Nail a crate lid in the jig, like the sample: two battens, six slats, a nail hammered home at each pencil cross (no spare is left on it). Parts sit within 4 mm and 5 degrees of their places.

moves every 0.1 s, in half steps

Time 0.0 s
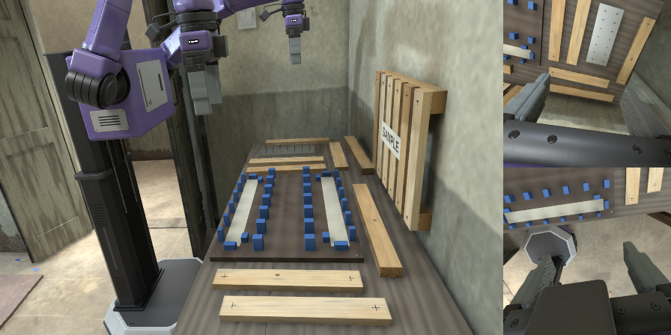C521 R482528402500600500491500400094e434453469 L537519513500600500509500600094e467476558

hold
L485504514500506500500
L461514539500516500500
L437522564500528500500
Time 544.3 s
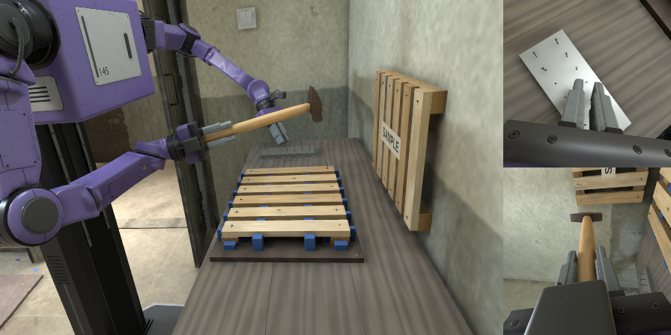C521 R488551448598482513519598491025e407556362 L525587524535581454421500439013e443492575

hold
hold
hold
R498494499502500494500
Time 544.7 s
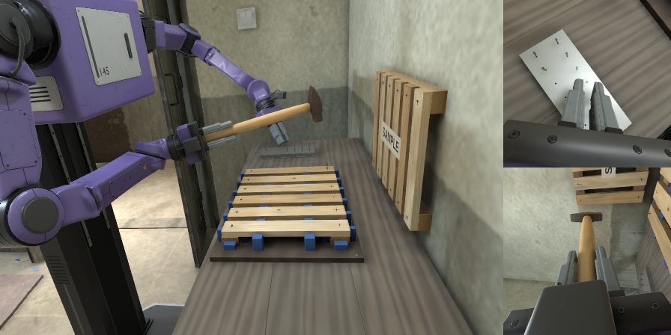C521 R488551448598482513519598491025e407556362 L525587524535581454421500439013e443492575

hold
hold
hold
R496498499500502493500
R502522501500502500500
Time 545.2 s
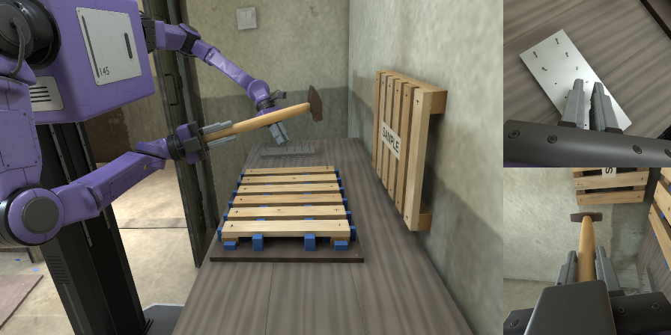C521 R488551448598482512519598491025e407556362 L525587524535581454421500439013e443492575

R548646508493500542500
R580742514490500575500
R538614504496500534500
R464402492506500463500
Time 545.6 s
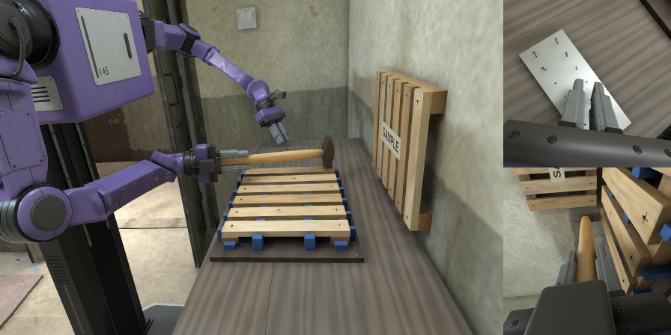C521 R496574450599505512497599488026e409557367 L525587524535581454421500439013e443492575

R427324486508498442500
R449370489508500457500
R522576503498500521500
R576718513492500569500
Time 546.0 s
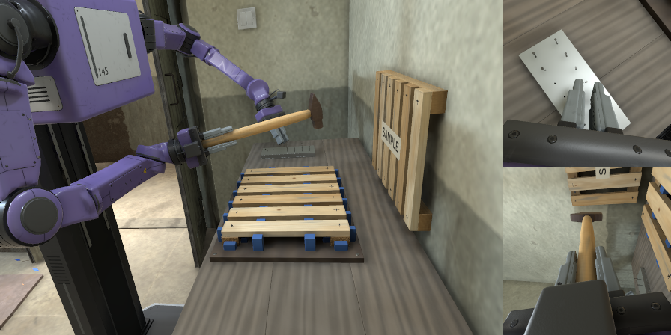C521 R489557448598487512514599490025e407556363 L525586524536581454421500439013e443492575

R543606508496500534500e496508524
R467396495505500467500e486496481
R427314486507500447500e478492461
R446354487508500457500
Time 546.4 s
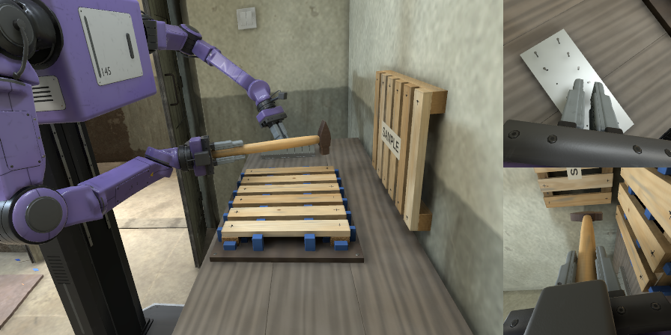C521 R491560449599493513508599490025e406557364 L525587524535581454421500439013e443492575

R520564499499500516500
R577710511491500566500e528510541
R543604508496500531500e525502512
R467398495506500463500e518490474
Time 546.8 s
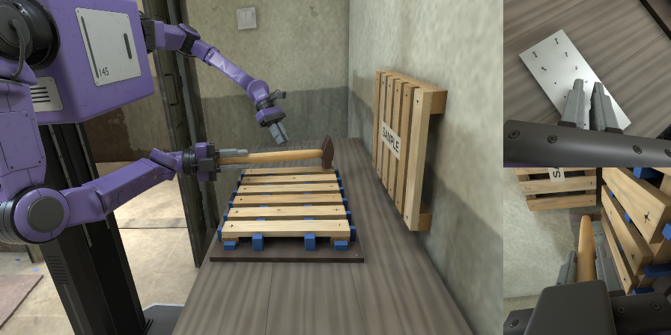C521 R496573449599506512495599488025e408558367 L525587524535581454421500439013e443492575

R426318488507500440500e502486455
R447366488507500454500e501492474
R522574500496500519500e507504514
R579716512492500569500e518512544
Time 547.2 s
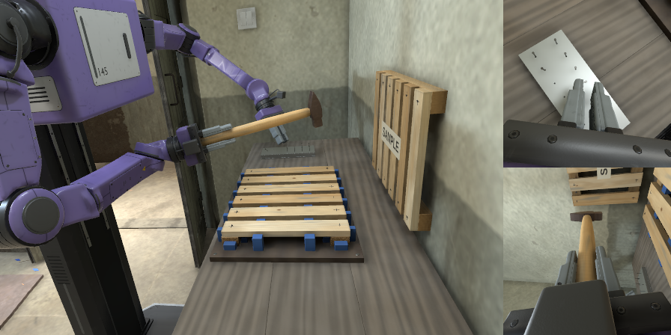C521 R488555448598487512514599490025e408556362 L524586524536581454421500439013e443492575

R543606508496500531500
R467398495506500463500
R424318487509500441500
R447366488509500455500
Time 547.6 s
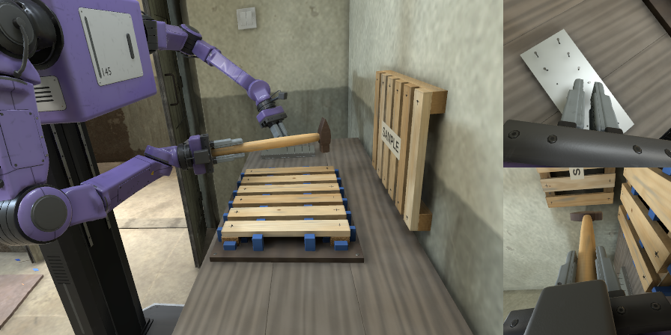C521 R491559449599492513509599490025e409556362 L526587524535581454421500439013e443492575

R523576501498500521500
R580718514490500568500
R543606508495500533500
R466396494506500463500
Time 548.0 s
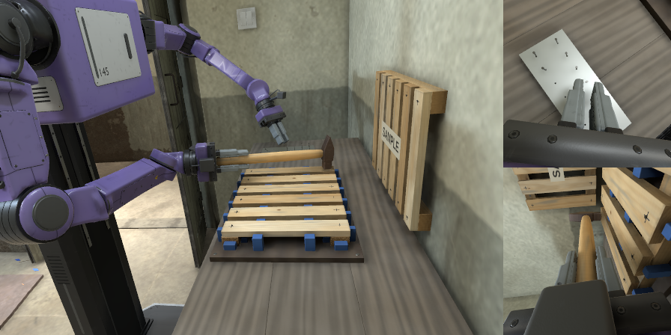C521 R496573449599506512495599488025e410557366 L525587524535581454421500439013e443492575

R424316487509500441500
R447364488509500455500
R523574501498500518500
R579718512490500568500
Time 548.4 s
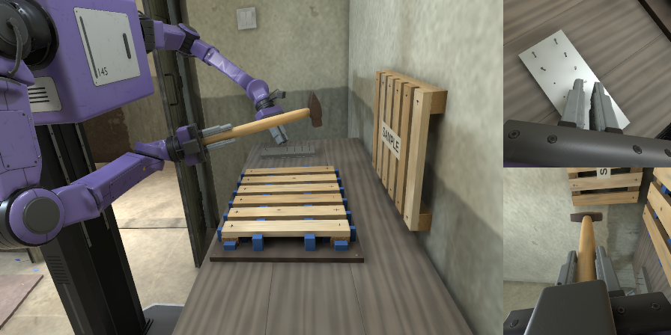C521 R488555448598487512514599491025e409556362 L524586524536581454421500439013e443492575

R543608508496500531500
R466398494506500463500
R424316487509500441500
R439340487
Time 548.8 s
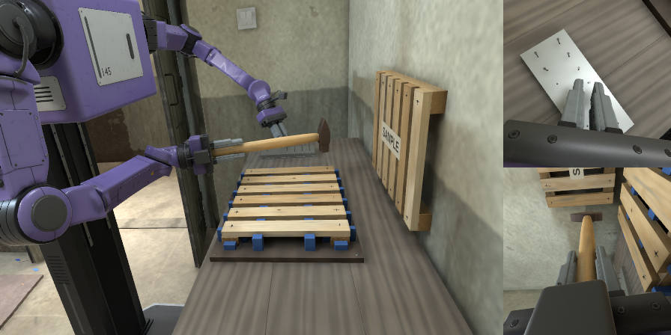C521 R491559449599492513509599490025e409556362 L525587524535581454421500439013e443492575

hold
R494474498
R502490501500500493500
hold
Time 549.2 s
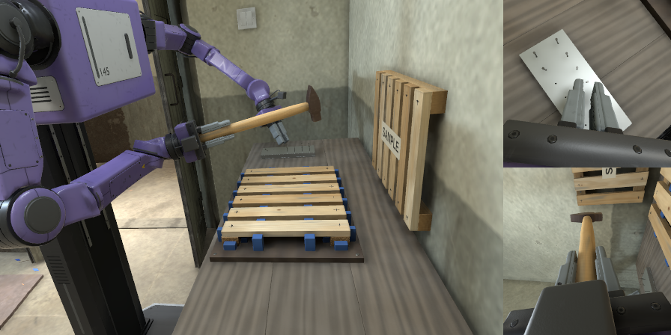C521 R487550448598483512519598491025e408556361 L525587524535581454421500439013e443492575

hold
hold
hold
hold
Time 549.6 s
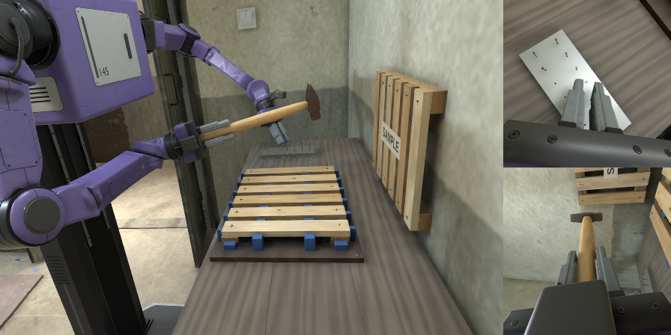C521 R487550448598482512520598491025e409556361 L525587524535581454421500439013e443492575

R502496501
hold
R500496500
hold
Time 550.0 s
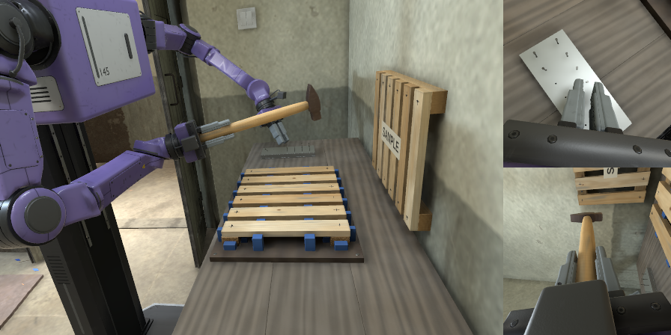C521 R487550448598482512519598491025e409556361 L525587524535581454421500439013e443492575

hold
R554644510495500543500
R588744514490500575500
R544626506496500538500
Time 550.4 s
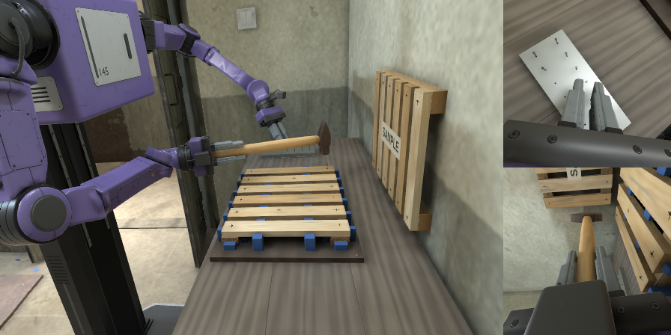C521 R495572450599506512496599487025e409557364 L525587524535581454421500439013e443492575

R466406494505500467500
R427320486509500441500
R449368489509500455500
R523576501498500521500
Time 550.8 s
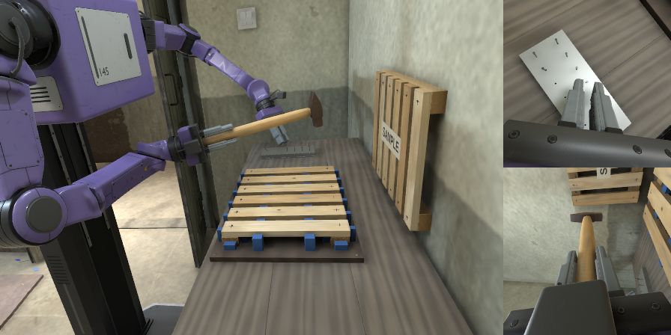C521 R488553448598484512517598491025e409556362 L525587524535581454421500439013e443492575

R577718511490500571500
R542608507495500533500
R466398494506500463500
R426318488507500440500
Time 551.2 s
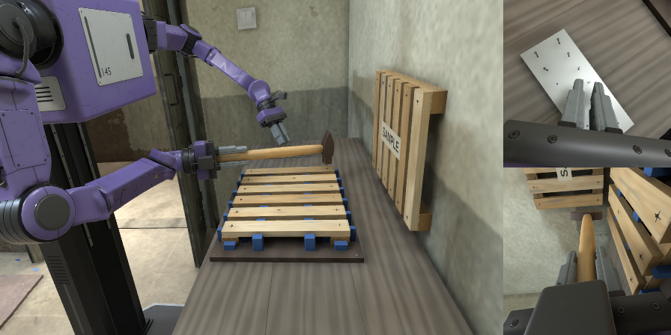C521 R493564449599498513503599489025e409557365 L526587525535581454421500439013e443492575

R439342487510500446500
R468428493
hold
hold
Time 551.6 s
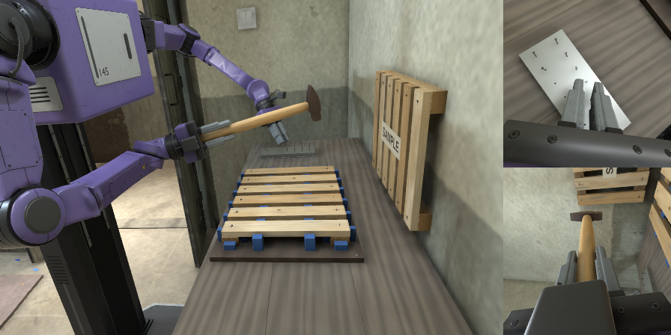C521 R487550448598482512519598492025e409556361 L525587524535581454421500439013e443492575

R500494500
hold
hold
hold
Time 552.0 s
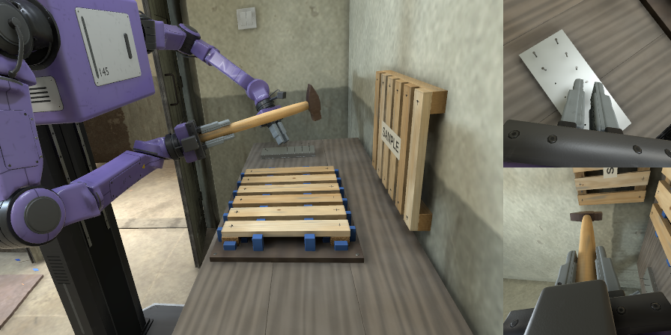C521 R487550448598482512519598492025e409556361 L525587524535581454421500439013e443492575

L503520495507500505500
L507536490510500507500
L505538489510500507500
L503530492507500505500
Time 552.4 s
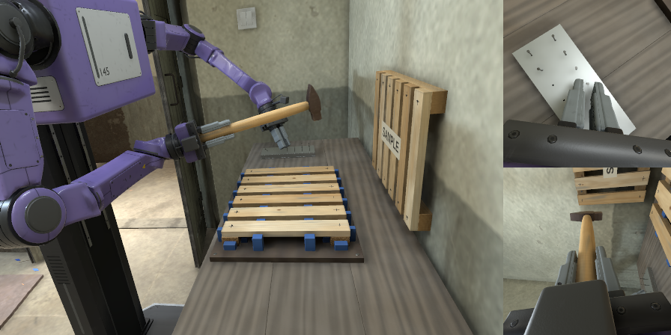C521 R487550448598482512519598492025e409556361 L526591523533584457421500439013e447493574

L499516497
hold
hold
hold
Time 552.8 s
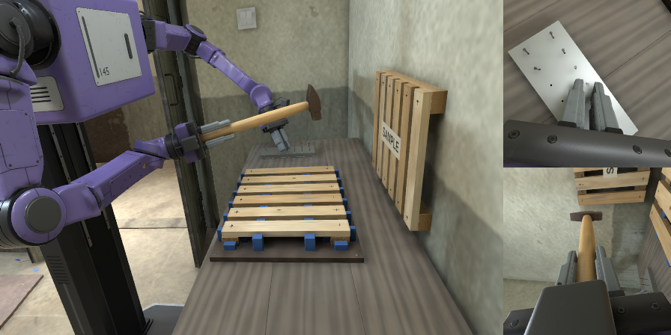C521 R487550448598482512519598492025e409556361 L526593523532585458420500439013e449494573

L500500500500500500495
hold
L500500500500500500497
hold
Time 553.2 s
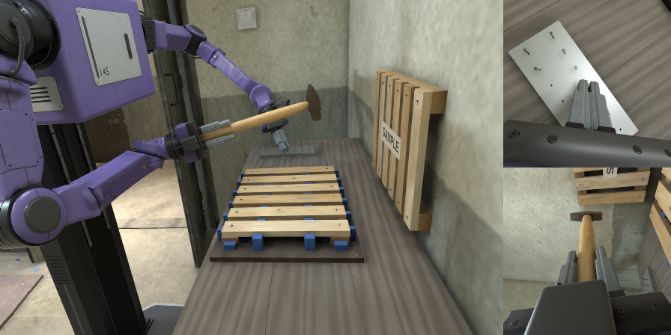C521 R487550448598482512519598492025e409556361 L526593523532585458420500439002e449494573

hold
hold
hold
L500500500500500500504
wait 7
R511510466498492496500 L499494497490500493500
R523522434497484498500 L502486497481500485500
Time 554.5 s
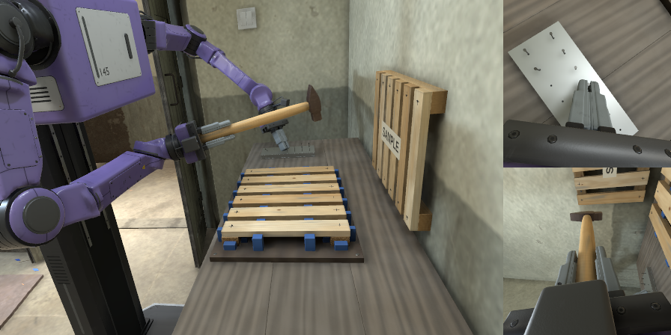C521 R488551446597482514519598492025e409556360 L526593523533583456420500440002e448494573

R533534402496478499500 L502478497481500485500
R536536391497476501500 L502474497486500488500
R538538388497476501500 L503480492490500490500
R537540392497478501500 L507490490487500491500
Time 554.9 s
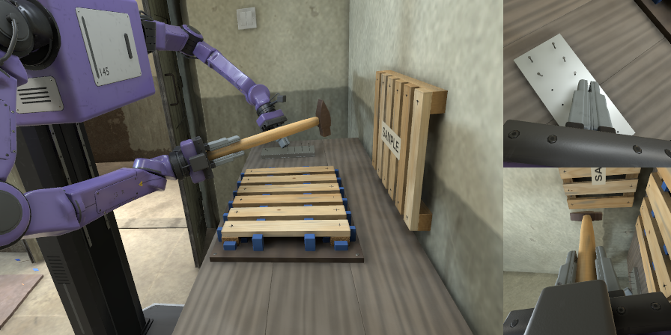C521 R493557430595486529517598492025e411545341 L526589522539577449420500440002e445493574

R534552404497480501500 L506500492488500492500
R526562419497484501500 L505508496
R517552446 L501520498
R509530470501496498500 L500532500
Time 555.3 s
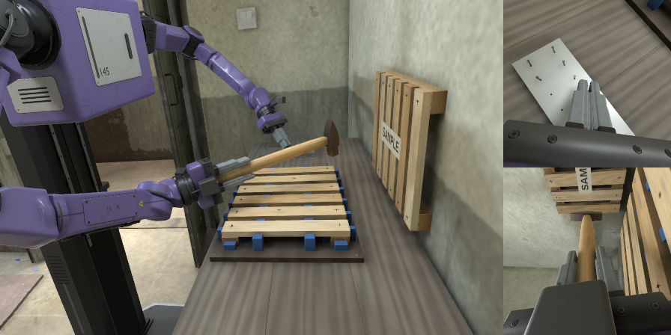C521 R497566418592489537516598491025e412535331 L527590521541573446420500440003e446494574

L500530500
L499520502502500501504
L500474500502500501504
L502432494
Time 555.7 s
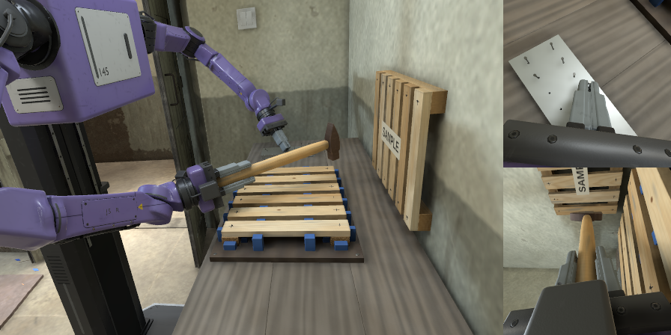C521 R498567417592489537515599492025e412535330 L527591521541574446420500440001e447495574

L509414462502504501500
L515424425502508501504
L521452391502512501500
L529476372503514502500
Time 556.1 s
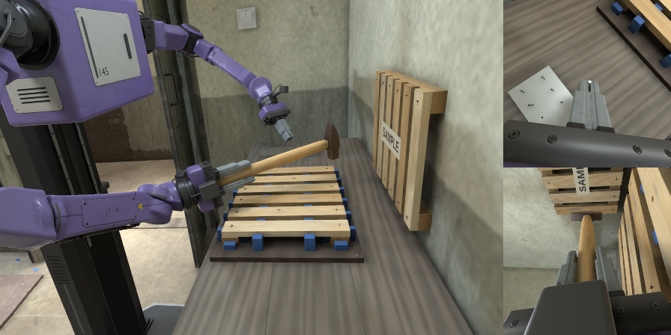C521 R497567417592489537515598492025e412535330 L530580510538574445418500443001e446493574

L532492364503514502500e589508459
L531496362502514501500e595510449
Re494500498 L530496361503514499500e595510442
L528496359502514501500
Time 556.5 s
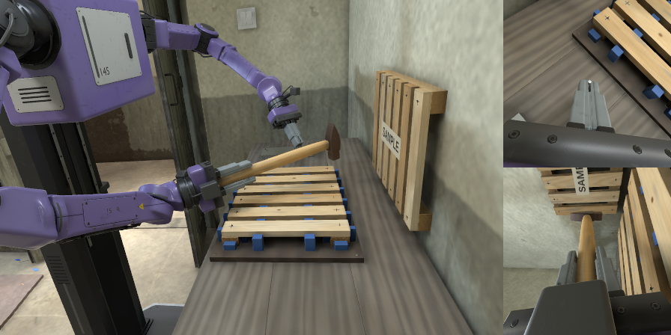C521 R498567417592489537515599491025e412535330 L535580488533575443414500450001e460494567

L530496361503514499500
L533496360502514501500
L531496362502514501500
L531500362502514501500
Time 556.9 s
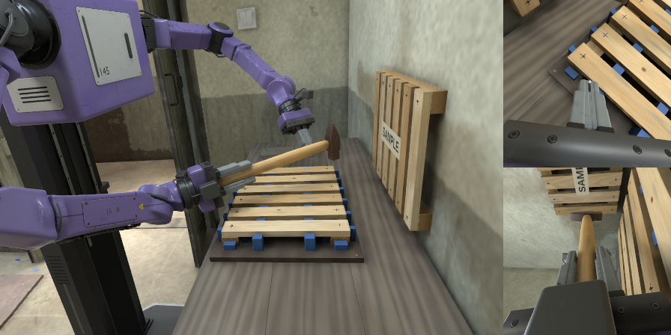C521 R498567417592489537515599492025e412535330 L540579466528576442410500457001e475495555

L530512368503512499500
L528526381503510499500
L519526416
L510516454500504500500
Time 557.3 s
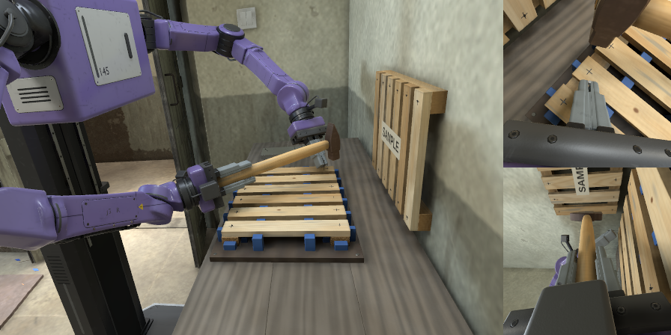C521 R498567417592489537515599492025e412535330 L544583448524577441408500462001e485498539

hold
hold
R499496502502498494500
R500496500
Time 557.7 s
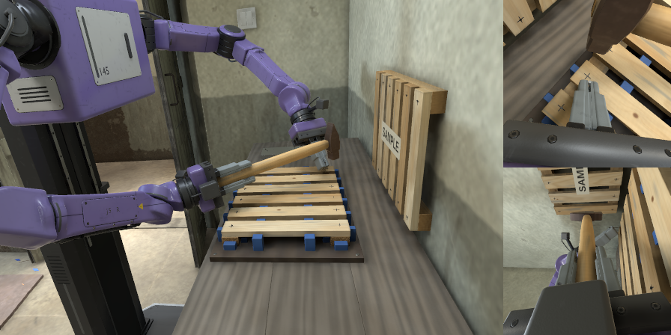C521 R498567417592489538515598492025e412535330 L544583447524577441407500462001e486499537

hold
hold
L506506487504500501500
L510508475508500503500
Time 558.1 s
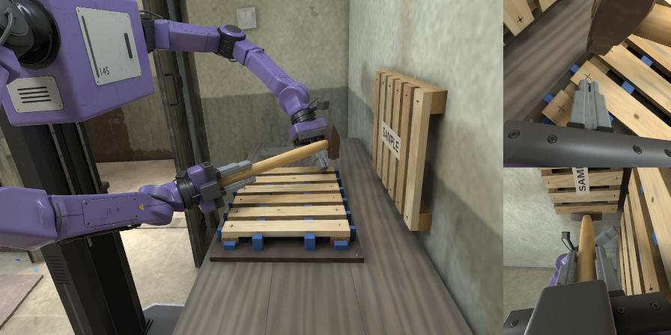C521 R498567417592489538515598492025e412535330 L545583447524578442407500462001e486499537

L511510473
L507510483
L503510492
L500508500
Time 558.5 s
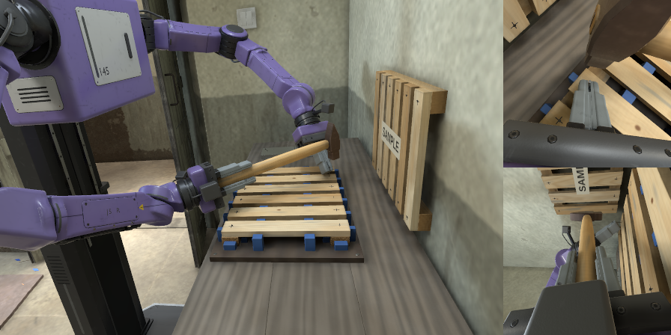C521 R498567417592489538515598492025e412535330 L546585444523579444407500462001e488499532

L499508502
R500496500
R501496498502500497500
hold
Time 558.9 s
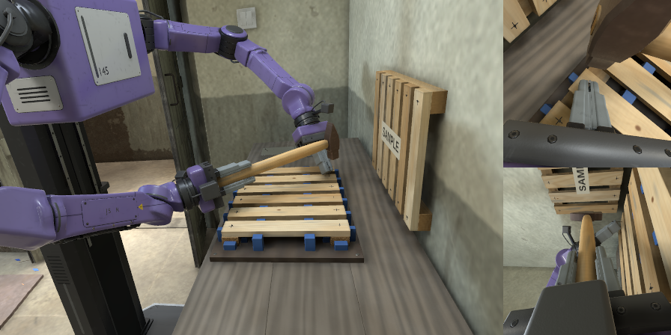C521 R497567417592489538515599492025e412535330 L546585443524579443407500462001e488500532

L499508502
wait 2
L499502502
L499496502503500502500
L499494502508500503500
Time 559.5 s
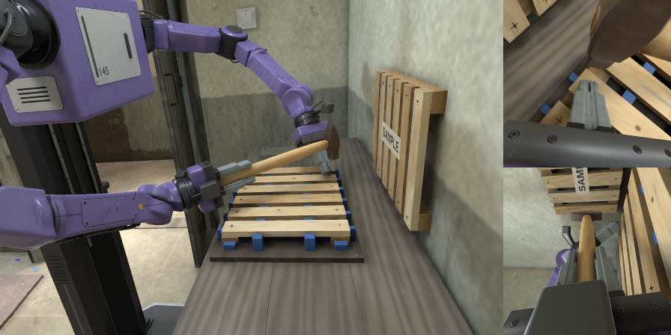C521 R498567417592489538515599492025e412534330 L546585444523579443407500462001e488499532

L498496503511500505500
R499496502 L498498503511500505500
L498502503
L499506502
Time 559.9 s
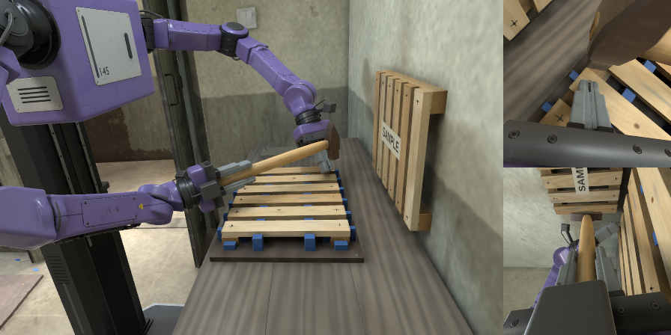C521 R498567417592489538515599492025e412535330 L546584444521582448407500462001e489497531

L500508500
L500508500
hold
hold
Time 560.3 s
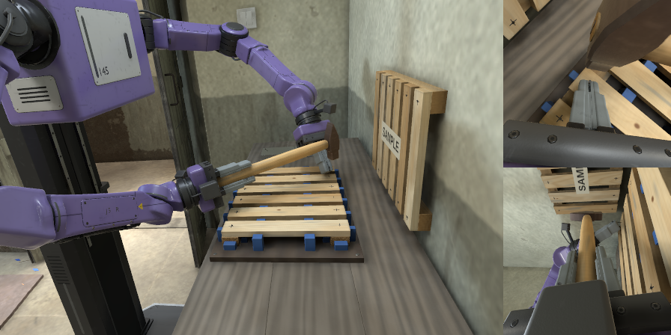C521 R497567417592489538515599492025e412535330 L546585444521583448407500462001e489498530

L499500502
L499496502500500500500
L500494500491500496500
L499496497481500492500
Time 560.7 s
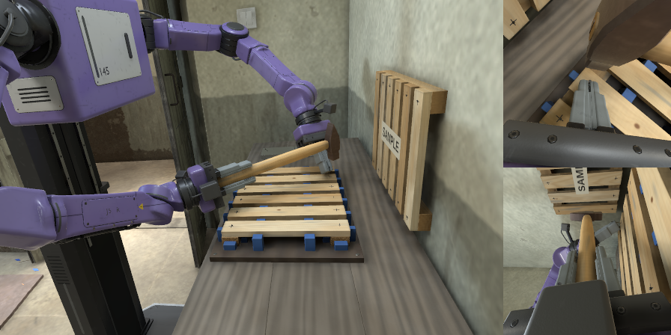C521 R498567417592489538515599492025e412535330 L546584444521582447407500462001e489498531

L499500497481500492500
L498504499
L500506500
L500508500
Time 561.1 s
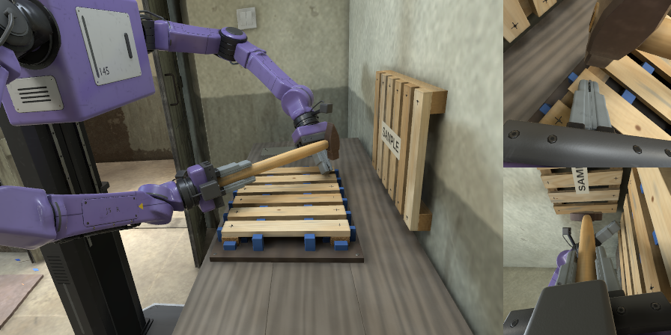C521 R498567417592489538515599492025e412535330 L546585444524577441407500462001e488501534

hold
hold
hold
hold
R500474514493502503500
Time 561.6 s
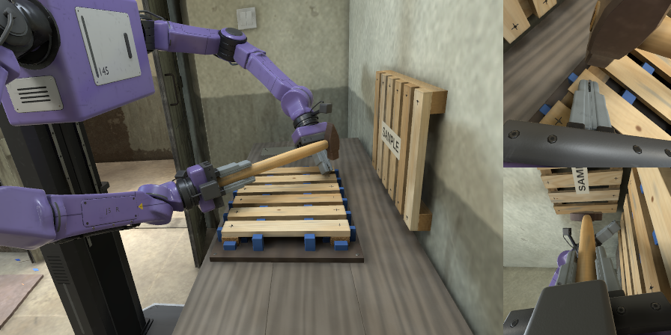C521 R498567417592489538515599492025e412535330 L546585444525576440407500462001e487501534

R496456527488502511500
R496454527488500511500e494492491
R496466519e496496495
R499482509499498494500e497500498
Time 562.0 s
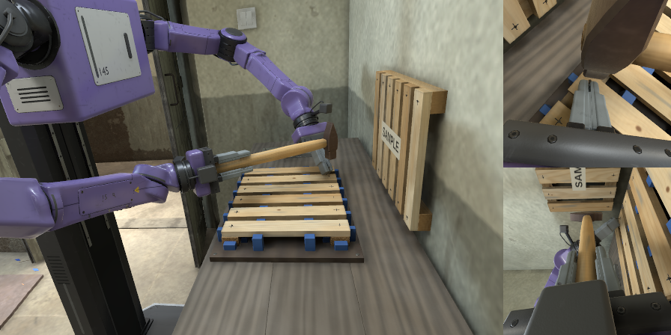C521 R497562420592500538507599485025e411533329 L546585444525576440407500462001e487501534

R501492503e497504501
hold
hold
hold
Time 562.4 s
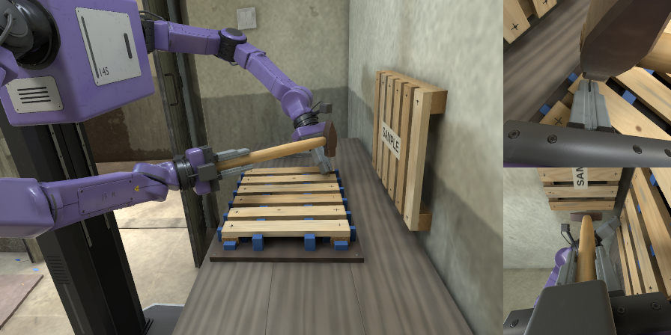C521 R497561421592499539508598484025e411533329 L546585444525576440407500462001e487501534

R501554503
R499594504
R499548502
R500462500500500500500
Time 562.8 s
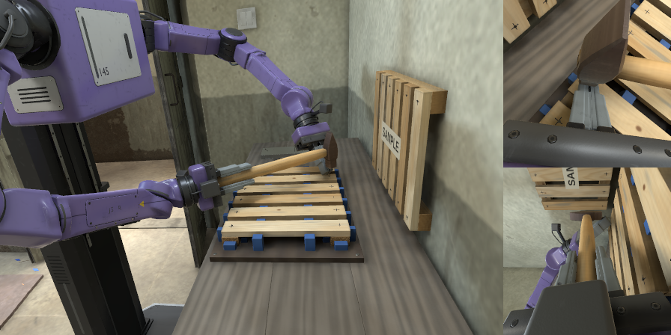C521 R497570421592497538509598485025e412537332 L546585444524576440407500462001e487501534

R499426497498500503500
R501436498501500498500
hold
hold
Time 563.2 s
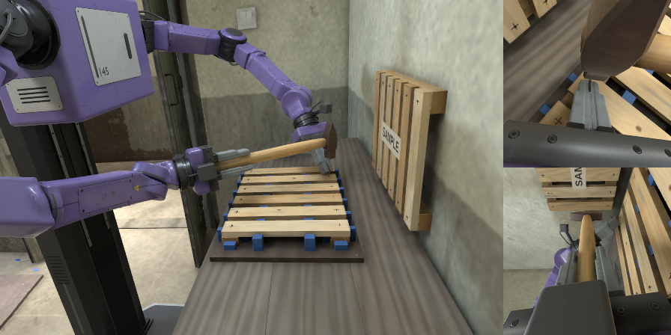C521 R497562421592500538506599484025e412533329 L546585444525576440407500462001e487501534

hold
R500496500502500494500
hold
hold
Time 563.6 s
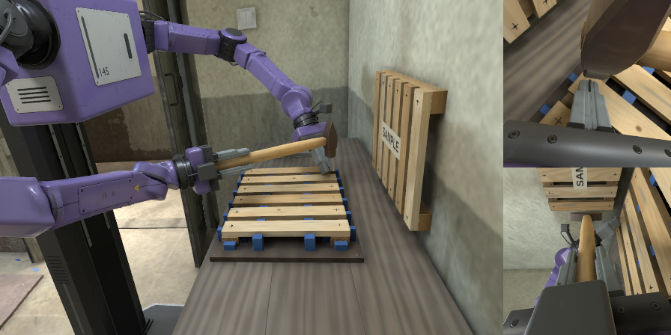C521 R497561421592500538507598484025e412533329 L546585444525576440407500462001e487501534

hold
R505520486508500484500
R506538473514500476500
R505540475513500477500
hold
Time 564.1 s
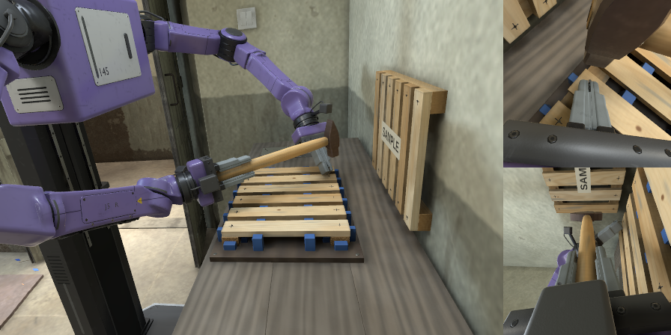C521 R498566418592490538516598489025e412535330 L546585444525576440407500462001e487501534

R501508496
R501500498502500497500
hold
hold
